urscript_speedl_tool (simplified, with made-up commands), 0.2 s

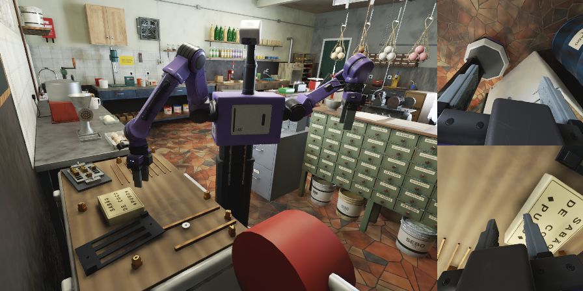R -286 461 795, -1 100 0, -22 0 -98, 40. L 501 224 873, 0 100 -1, -33 -1 -94, 94. Base. Camera 562, 1 36 93, 100 -3 0

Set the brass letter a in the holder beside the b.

right: speedl(in_tool([0.261, 0.088, -0.001, -0.02, 0.01, -0.50]), a=5)
right: rq_move(146)
left: speedl(in_tool([0.000, 0.000, 0.000, 0.00, 0.00, 0.00]), a=5)
left: rq_move(0)
set_base([0.000, 0.000, 0.00])
